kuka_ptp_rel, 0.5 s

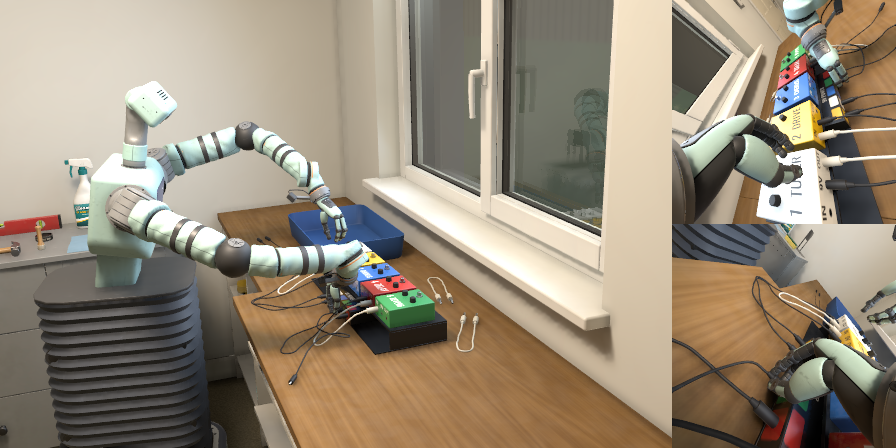R joints 67 49 -51 55 140 -99 -61, 576 -257 32, 0 0 -100, -20 98 0, 5, tips 17 34 104, 23 50 107, 5 52 106. L joints 112 39 -102 81 108 -38 29, 606 -9 156, 0 -1 -100, -69 73 -1, 20, tips 13 -23 105, 20 -56 105, 5 -56 105. Torso joints 186. Base. Camera 389 -2038 804, 11 95 -29, 99 -13 -5

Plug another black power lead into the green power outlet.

R: PTP_REL {A1 0.94, A2 -1.16, A3 -0.05, A4 -2.76, A5 0.25, A6 -1.00, A7 -0.71}
R: GRIP(0.0)
R: SET_thumb({thumb_x 0.3, thumb_y 2.7, thumb_z -1.8})
R: SET_index({index_x -0.2, index_y -1.5, index_z -0.6})
R: SET_middle({middle_x 0.4, middle_y -1.5, middle_z -1.0})
L: PTP_REL {A1 -0.16, A2 -0.13, A3 0.12, A4 -0.34, A5 0.25, A6 -0.10, A7 -0.34}
L: GRIP(19.5)
